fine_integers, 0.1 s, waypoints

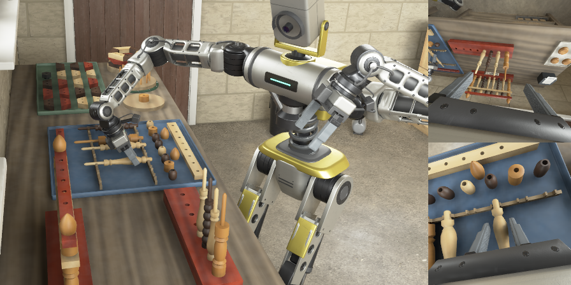R 308 -427 34, -44 25 -86, 50 87 0, 42. L 367 274 395, 41 -34 -85, 64 77 0, 110. Base. Camera 1392 913 918, -67 -61 -43, -69 72 6
30816,-42660,3380,-6760,-25354,-1798,4198,36733,27431,39499,8876,24477,-2515,11000,0,0,0

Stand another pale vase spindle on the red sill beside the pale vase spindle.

30818,-42652,2642,-6659,-25500,-1741,4198,36653,27492,39482,8883,24541,-2457,11000,57,-4,6
